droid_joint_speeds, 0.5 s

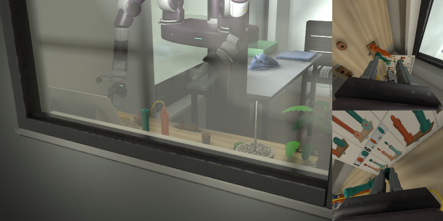R joints 5 50 70 51 -48 -37 -119, 495 -129 117, 54 40 -74, -11 -84 -53, 15. L joints 43 25 53 124 -50 -60 -112, 335 242 282, 69 -26 -67, 63 -23 74, 49. Torso joints 982. Base. Camera 1567 1337 766, -65 -68 -34, -72 70 -3

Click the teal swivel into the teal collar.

[-0.15, -0.24, -0.13, 0.46, 0.10, -0.16, 1.22, 0.92, 0.00, 0.00, 0.00, 0.00, 0.00, 0.00, 0.00, 0.48, 0.000, 0.000, 0.000, 0.000]
